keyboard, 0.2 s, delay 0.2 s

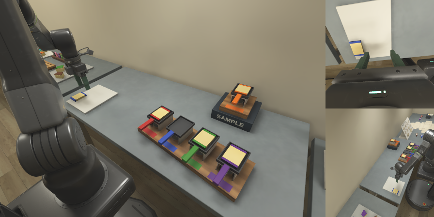R -421 392 706, 0 100 0, 78 0 -63, 62. Base. Camera 512, -3 62 78, 100 5 0

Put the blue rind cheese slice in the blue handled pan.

> a29 f21 w18 q1
